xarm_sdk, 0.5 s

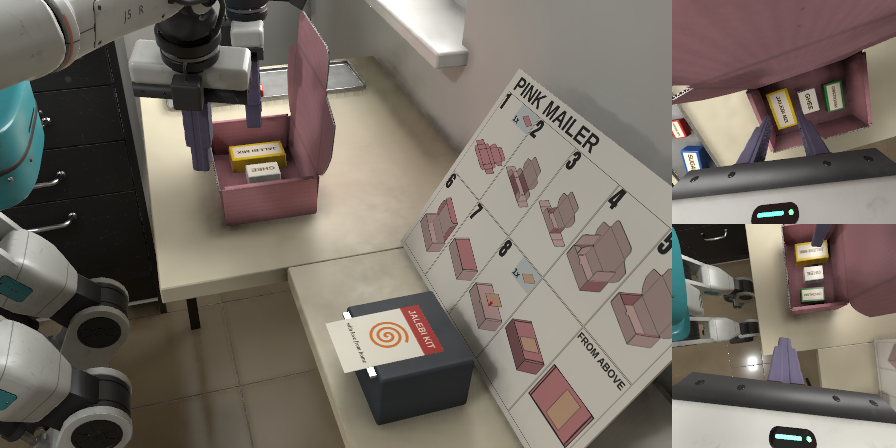R 370 -211 172, 0 28 -96, 96 -26 -7, 0. L 478 40 105, 0 0 -100, -18 -98 0, 46. Base. Camera 337 -970 607, 22 78 -59, 96 -27 1
right.set_servo_cartesian([370.2, -211.0, 171.9, -175.6, -15.7, 73.7])
right.set_gripper_position(0)
left.set_servo_cartesian([477.6, 39.7, 104.6, 179.9, -0.2, -10.4])
left.set_gripper_position(307)
base.move(0.0, 0.0, 0.0)

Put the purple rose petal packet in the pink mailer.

right.set_servo_cartesian([370.1, -210.9, 171.7, -175.6, -15.6, 73.7])
left.set_servo_cartesian([476.1, 161.4, 103.4, 179.9, 0.1, -29.8])
left.set_gripper_position(346)
base.move(0.0, -0.1, 0.0)
